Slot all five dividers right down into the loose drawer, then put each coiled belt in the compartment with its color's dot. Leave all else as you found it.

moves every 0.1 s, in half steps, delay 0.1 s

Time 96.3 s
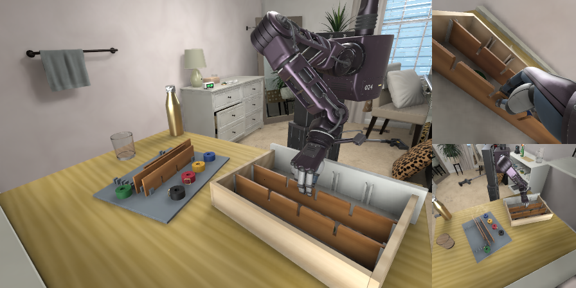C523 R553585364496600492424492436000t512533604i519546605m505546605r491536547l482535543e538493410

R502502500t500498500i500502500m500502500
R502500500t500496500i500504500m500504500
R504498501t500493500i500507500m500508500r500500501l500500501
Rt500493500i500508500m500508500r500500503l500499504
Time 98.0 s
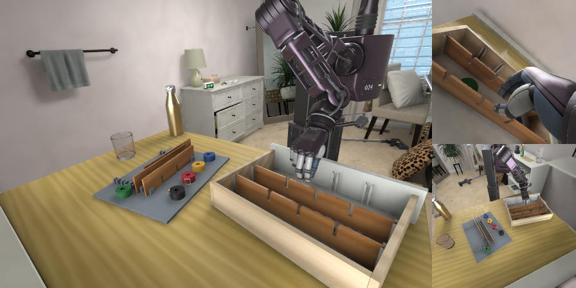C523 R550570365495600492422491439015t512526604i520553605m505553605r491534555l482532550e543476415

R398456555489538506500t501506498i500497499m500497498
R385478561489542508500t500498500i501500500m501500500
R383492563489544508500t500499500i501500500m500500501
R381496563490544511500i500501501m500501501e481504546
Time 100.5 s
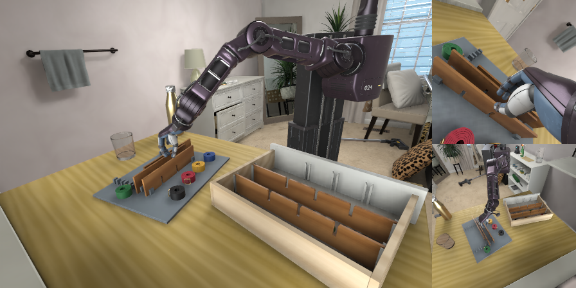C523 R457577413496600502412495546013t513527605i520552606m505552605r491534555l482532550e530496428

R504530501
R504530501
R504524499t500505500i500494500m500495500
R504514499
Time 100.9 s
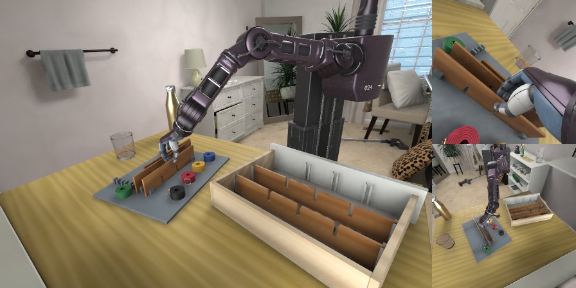C523 R457583413496600502412495546013t513527605i520552606m505552605r491534555l482532550e529499426

R504506499t500505500i500494500m500495500
Rt500505500i500493500m500494500
Rt500500499i500498500
Rt500505498i499497498m500498498
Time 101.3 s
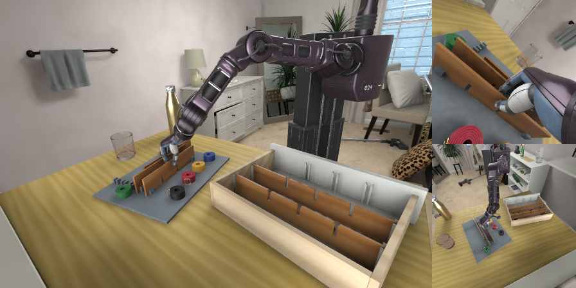C523 R457584413496600502412495546003t513530605i520546606m506546606r491534555l482532550e529500426

Rt501510496i499496497m499498497r500500498l501501498
Rt501514495i499495497m499497497
Rt501512496i499495498r500500498
Rr500500498l501500498
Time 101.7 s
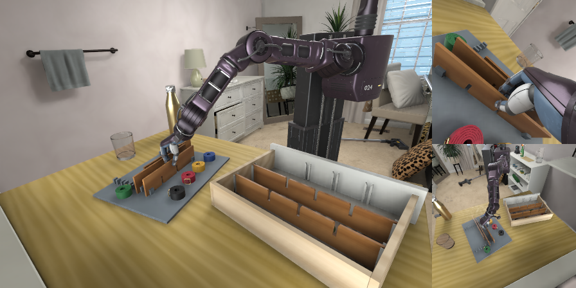C523 R457585413496600502412495546002t513532604i520546605m505546605r491534554l482533548e529500426

Rr500500498
Rr500500498l500500498
hold
Rr500500498l500500498
R504496499
hold
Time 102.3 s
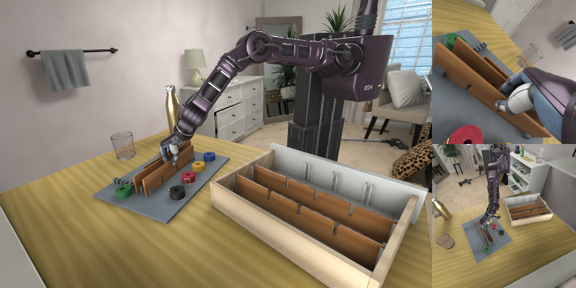C523 R457585413496600502412495546002t513532604i520546605m505546605r491534551l482533545e529500426

Rr500501498l500501499
hold
R504490501
R504474501i498494498r500501498l500501499
R504450501
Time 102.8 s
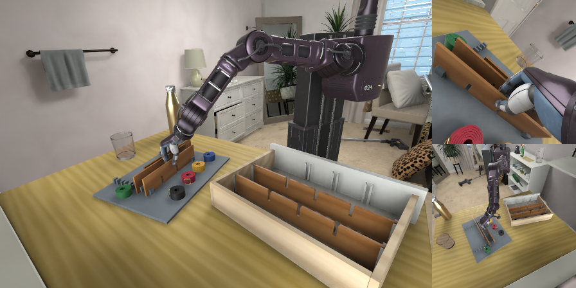C523 R457583413496600502412495546002t513532604i520546605m505546605r492535549l482534544e529499427

R504424501
R504404499
R509392497
R528402486500504500500
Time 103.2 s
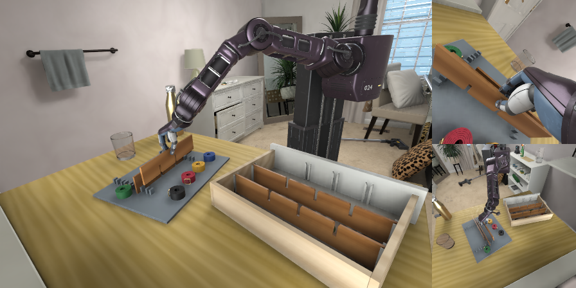C523 R457569413495600503412495546002t512532604i519546605m505546605r492536547l482535543e531488431

R557422468500506502500
R587450447502510502500
R607474434502512502500
R618490427502514500500
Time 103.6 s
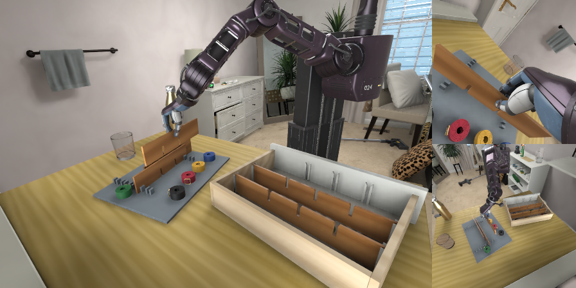C523 R468556407494600503414493550002t512532604i519546605m505546605r492536547l482535543e538475429

R622498428500514500500
R622498428500514500500e534480453
R622500428500514500500
R623500426500514500500
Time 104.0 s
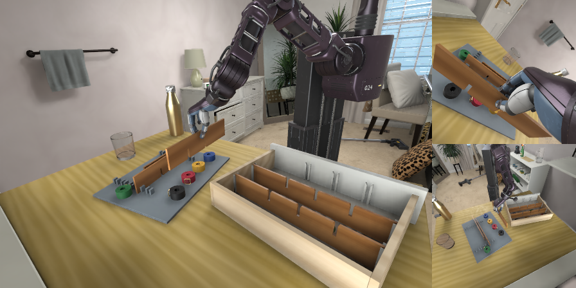C523 R490555393493600504419492558002t512532604i519546605m505546605r492536547l482535543e545470421

R625502426500514498500e540494439
R622500428500514498500e553492429
R622502428498514498500e565494421
R622504428498514498500e560502428
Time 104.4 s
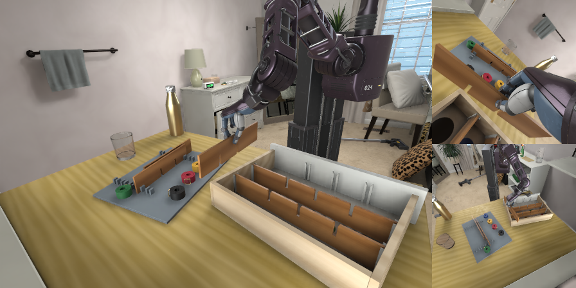C523 R513554379494600506424492564002t512532604i519546605m505546605r492536547l482535543e554468409

R622504428498514498500e563506431
R620504429496514497500e569510434
R620504429497514495500e573516436
R611514436497514495500
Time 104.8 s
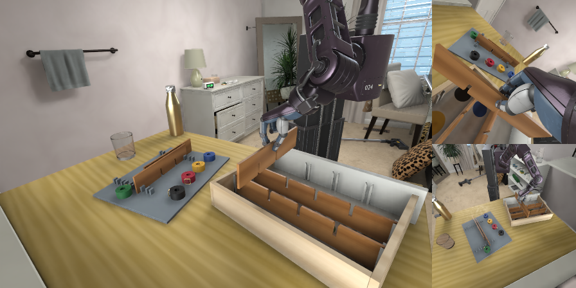C523 R536555366494600505430492571002t512532604i519546605m505546605r492536547l482535543e568469396

R593534446497512495500
R564548463
R531550481498504498500
R511536496
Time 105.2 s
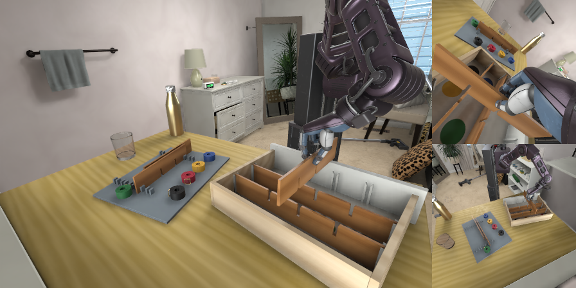C523 R552562356496600505434494575002t512532604i519546605m505546605r492536547l482535543e575476387

R502518502
hold
hold
hold
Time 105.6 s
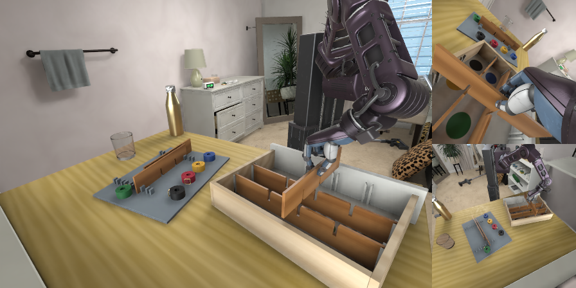C523 R552565356497600504434495575002t512532604i519546605m505546605r492536547l482535543e575478386

hold
R500500502
R497500504
hold
hold
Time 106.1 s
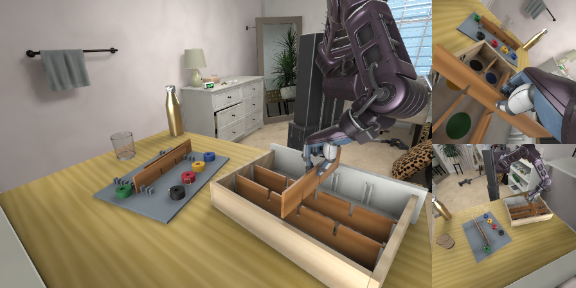C523 R552565356497600504434495575002t512532604i519546605m505546605r492536547l482535543e574478387

R502498502
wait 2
R503500505500502502500
R505502509499502504500
R507506509
R505508507
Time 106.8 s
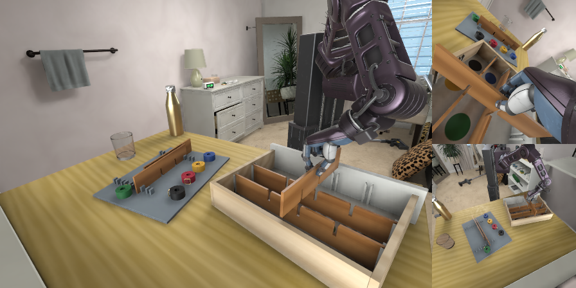C523 R552566357495600504435494576002t512532604i519546605m505546605r492536547l482535543e575478386

R503510505
R502512502
R502516502
R500516500
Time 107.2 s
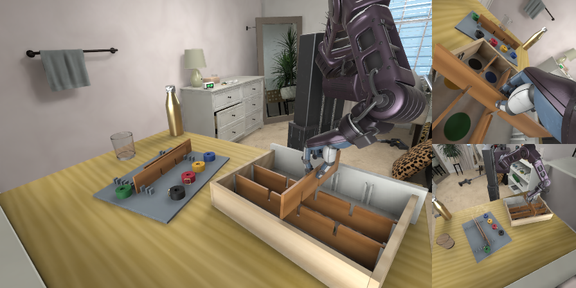C523 R552569357495600504435494576002t512532604i519546605m505546605r492536547l482535543e575479385

R500512500
hold
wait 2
R502500502500502500500t501515495i499491497m500493497
R502502502t502517493i499490496m500492496
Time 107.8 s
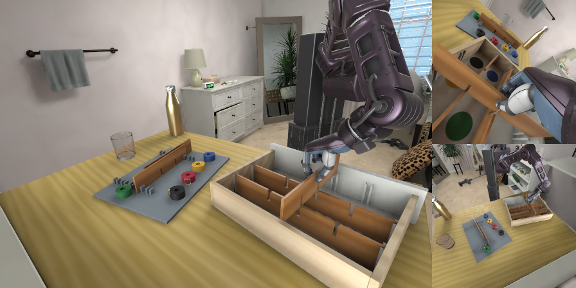C523 R552570357495600504435494576002t512532604i519546605m505546605r492536547l482535543e575480385

R502506502500502502500
R502510502
R502512500i497491496
R502514500
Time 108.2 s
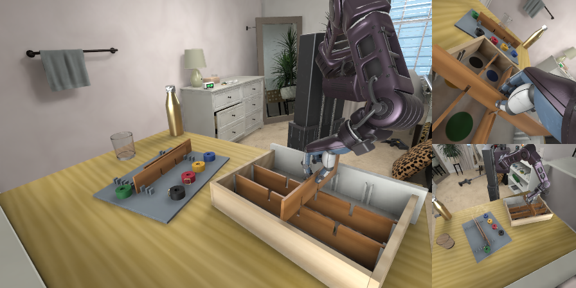C523 R552571357495600504436493577001t513532604i521545605m506546605r492536547l482535543e575482384

hold
hold
hold
R502506502498500502500t502520491i497489495m499491495
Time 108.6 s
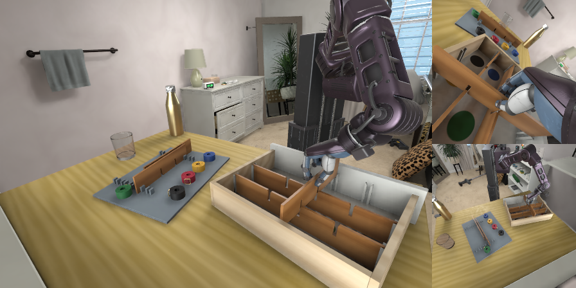C523 R552573357495600504436493577001t513532604i521545605m506546605r492536547l482535543e575482384

R502514502t504529484i496484492m498487492
R502518502498500502500t504530483i495483492m498486492
R500518502
R500518502
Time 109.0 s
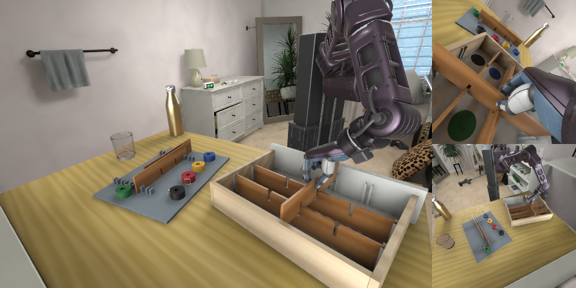C523 R553576357494600503436494577000t512533604i520545605m507546604r492536547l482535543e576484383

R500518500
R500518500
R500518500
hold
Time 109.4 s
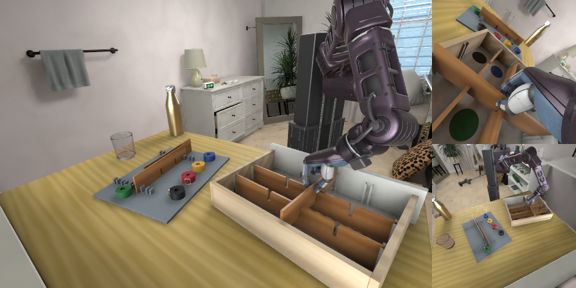C523 R552579357494600503436494577000t513533604i521545605m507546604r492536547l482535543e576486382

hold
hold
R500506500t505530483
R500512500500500498500
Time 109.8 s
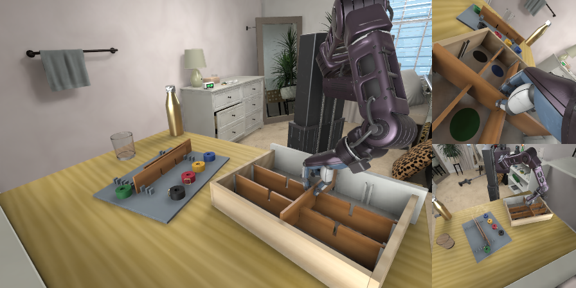C523 R552580357494600503436494577000t513533604i521545605m507546604r492536547l482535543e576487381

R500518500
R500518500
R500520500
R500518500
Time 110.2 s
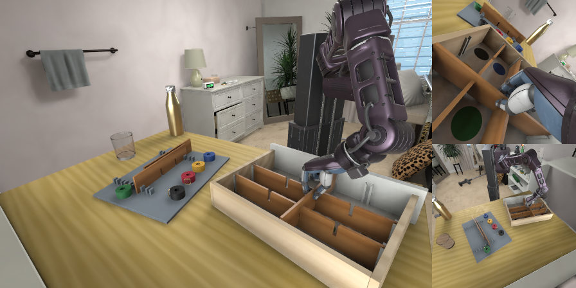C523 R552583357495600503436494577000t513533604i521545605m507546604r492536547l482535543e576490380

R500520500
R500518500
hold
Rt505530484i494482491
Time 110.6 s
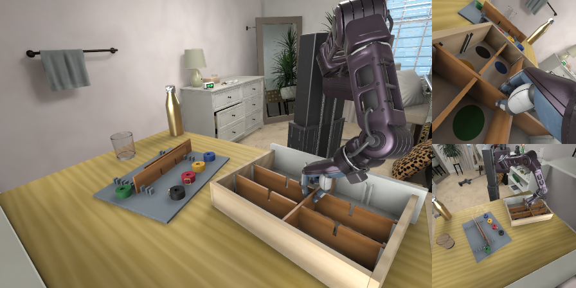C523 R552585357494600503436494577000t513533604i521545605m507546604r492536547l482535543e576491380

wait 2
R500508502t503516494i497491496m498493497
R502504502t501500500i501500500m500499500
R502502502t500498500i501502500m500502500
R502498502t500496500i501504500m501504500
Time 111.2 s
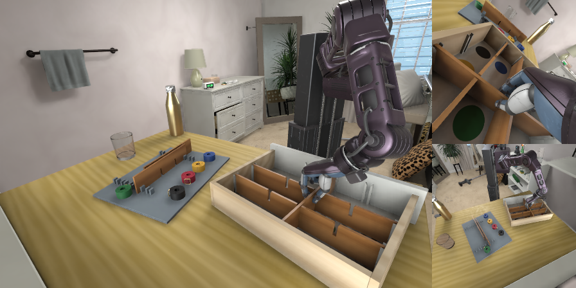C523 R552585357495600503436494577003t513531604i521546606m507546605r492536547l482535543e576491380

Rt500494500i500510500m500507500r500500501l500500501
R502496502t500493500i499508500m499507501r500499504l500499503
Rt500496500i499505500m499504501r500499503
R502496502t500499500r500499505l501498504
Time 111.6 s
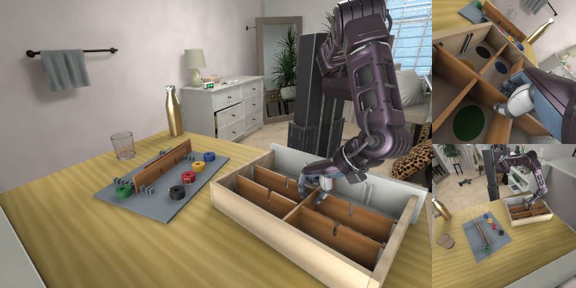C523 R552585357495600503436494577017t513524604i520554605m506554605r492535550l481534545e576491380

Ri500499500r500499504l500500503
Ri500499500r500499504
Rm499500500l500500501
R502490502r500500502l500500501
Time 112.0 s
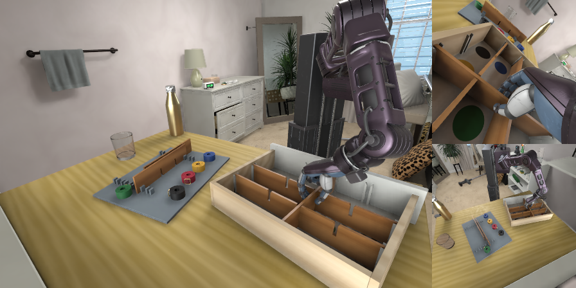C523 R552585357495600503436494577016t513525604i520554605m506554605r492534554l481534548e576490380

R502474502l501499502
R499448504
R495420507
R476410523499496504500t500502500i499498500m500498500
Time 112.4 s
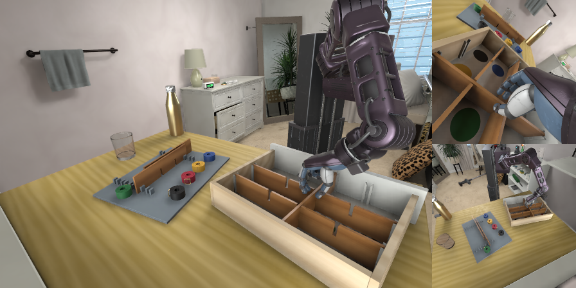C523 R552576357495600503436494577016t513525604i520554605m505554605r492534556l482533550e574484383

R444420548496492510500t500508498i499495499m500496498r500500498l500500499
R414446570494490513500t500503499i500498499m500498499r500500499l501500500
R396470581492488513500t501508497i500495498m500495498r500500498l500500499
R392488586492488513500t500499500i500499500m500500501r500500501l500500501e466464549
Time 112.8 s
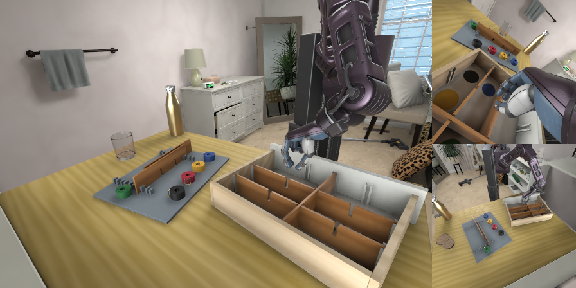C523 R538565368488599499432493573008t513530603i520550604m505550604r492534555l482533550e568472394

R389494588492488515500t500504500i499497500m500498500r500500499l500500499
R389494588492488513500t500507498i499496499m500497499r500500497l500500498
R392494586492486511500t499496502i500503501m500502501r500500501l500500501
R389496588495486505500l500500501
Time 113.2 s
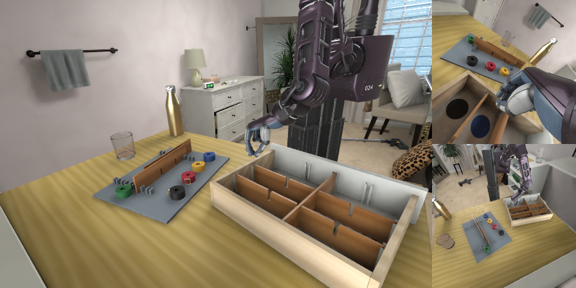C523 R516564384482598492427492568000t513535602i519546604m505548604r492534553l482533548e562467403

R389498588496488501500r500500502e462498535
R387500588496488497500r500500501
R388498586499488496500
R386500586499488492500
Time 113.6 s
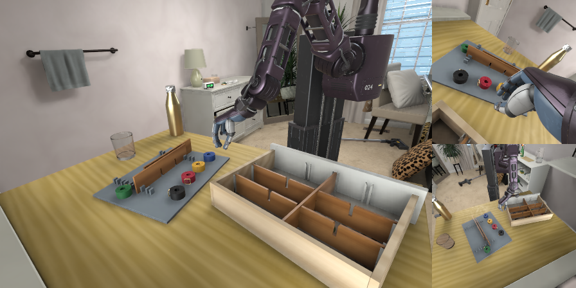C523 R496564400484598488421495562012t512527605i519551605m505551605r492534556l482533550e554467411

R382500585502486488500
R382500585502486484500
R382500583505486483500
R382502585507486481500
